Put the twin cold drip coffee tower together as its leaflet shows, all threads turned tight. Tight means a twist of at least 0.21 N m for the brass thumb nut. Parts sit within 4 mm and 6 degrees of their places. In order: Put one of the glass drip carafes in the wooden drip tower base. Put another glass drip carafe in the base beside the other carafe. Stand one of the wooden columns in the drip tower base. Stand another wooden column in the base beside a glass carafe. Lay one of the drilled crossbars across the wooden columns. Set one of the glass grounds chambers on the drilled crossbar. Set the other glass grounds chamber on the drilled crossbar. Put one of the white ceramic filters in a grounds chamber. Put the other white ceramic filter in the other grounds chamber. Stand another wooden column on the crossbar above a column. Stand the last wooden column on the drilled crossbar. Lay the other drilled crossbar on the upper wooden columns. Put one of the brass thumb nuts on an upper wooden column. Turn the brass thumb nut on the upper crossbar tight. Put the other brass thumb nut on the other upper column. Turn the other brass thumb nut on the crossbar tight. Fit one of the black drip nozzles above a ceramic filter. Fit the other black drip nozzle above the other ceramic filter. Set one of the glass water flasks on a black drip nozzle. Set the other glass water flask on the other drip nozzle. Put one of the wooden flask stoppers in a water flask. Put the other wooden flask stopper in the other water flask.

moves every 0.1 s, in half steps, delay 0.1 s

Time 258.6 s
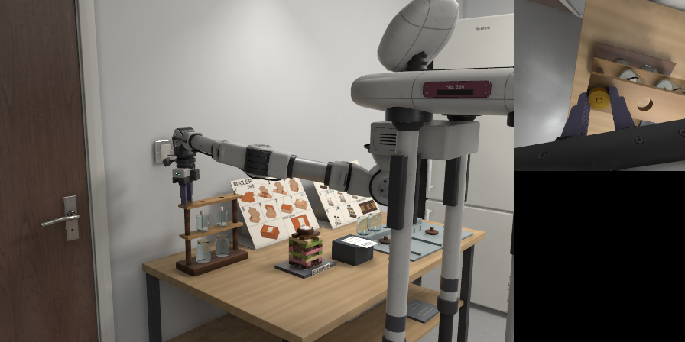C509 R438589650501600501533499594027e501542586

hold
R502500501500502500510
R502500501500502500507
hold
hold
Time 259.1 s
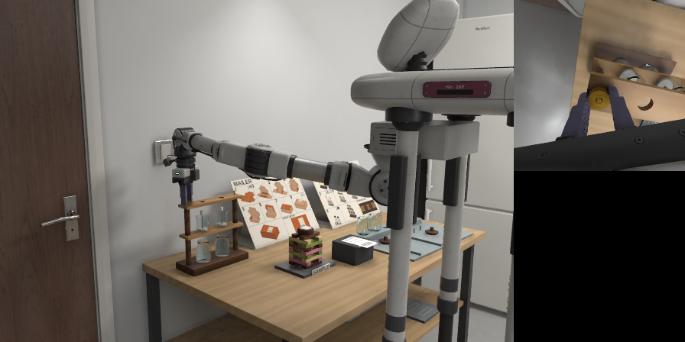C509 R438589650501600501534499594032e501542586

hold
hold
R498500499500478500500
R500500500500442500500
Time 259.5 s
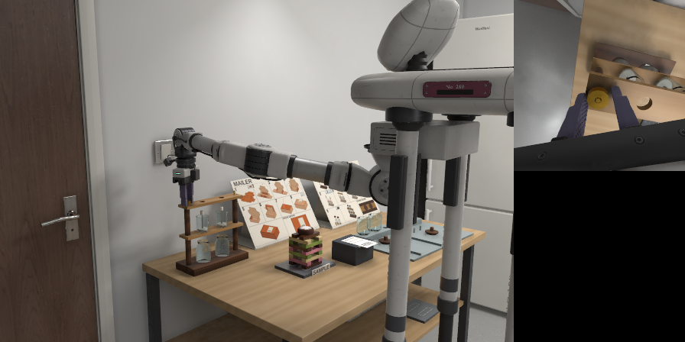C509 R438589651501600501533499594034e501542586

R500500500500414500500
R500500500500406500500
R498500499500404500500
R500500500500404500500
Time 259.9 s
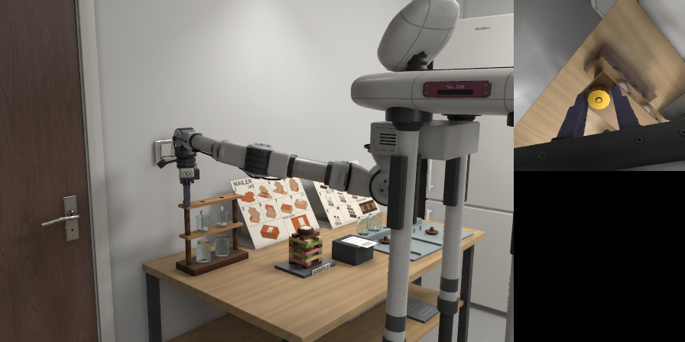C509 R438589651501600501473500596034e501541586

R500500500501404498500
R500500500503404499500
R500500500500404500500
R500498500500404500500
